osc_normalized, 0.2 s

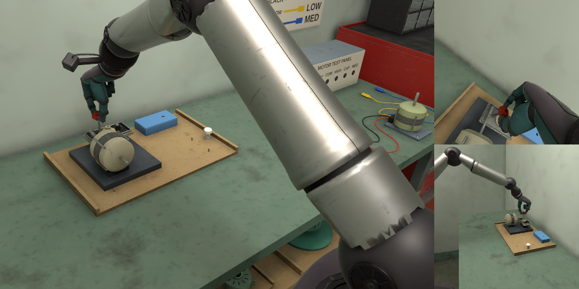R 736 -218 124, 0 0 -100, 96 -26 0, 11, tips 15 28 124, 16 64 125, 7 44 66, -10 41 59, -22 40 54. Camera 72 363 585, 43 -73 -53, -84 -54 6

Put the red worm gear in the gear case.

[0.001, -0.003, -0.012, 0.000, 0.000, 0.000, 1.00, 0.000, 0.000, 0.000, 0.000, 0.000, 0.000, 0.000, 0.000, 0.000, 0.000, 0.000, 0.000, 0.000, 0.000, 0.000]
